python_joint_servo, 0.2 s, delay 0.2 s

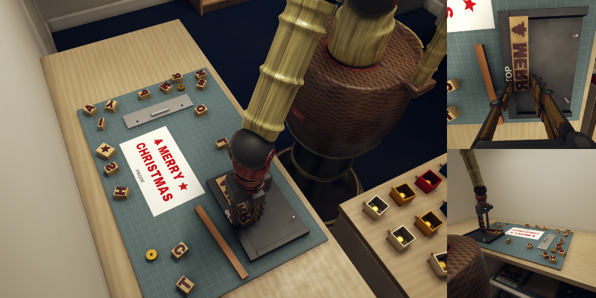R joints -24 27 31 89 0 32 -62, 558 232 52, 0 0 -100, -100 7 0, 40. Torso joints 245. Base. Camera 821 562 887, -31 -51 -80, -86 52 0
arm.servo_j([-0.414, 0.467, 0.547, 1.557, -0.005, 0.564, -1.080])
arm.gripper.move(0.040)
torso.move(0.245)
base.move(0.000, 0.000, 0.000)

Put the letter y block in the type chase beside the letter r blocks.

arm.servo_j([-0.374, 0.426, 0.535, 1.578, -0.006, 0.596, -1.157])
arm.gripper.move(0.044)
